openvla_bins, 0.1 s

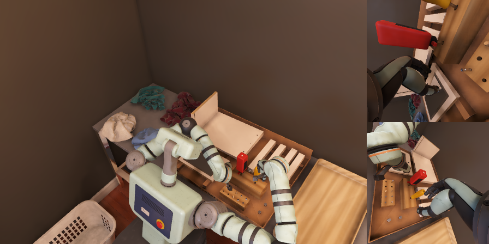R 344 233 1266, 9 72 69, -7 -69 72, 34, tips 12 16 105, 18 63 105, 3 63 105. L 204 261 1517, -27 40 87, -66 59 -47, 36, tips 13 -14 105, 18 -65 106, 3 -60 104. Base. Camera 1373, -9 -72 -69

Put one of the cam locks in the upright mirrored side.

128 128 128 128 128 128 108 128 128 128 128 128 128 128 128 128 128 128 128 128 128 128 167 128 134 127 127 123 127 128 132 114 128 128 128
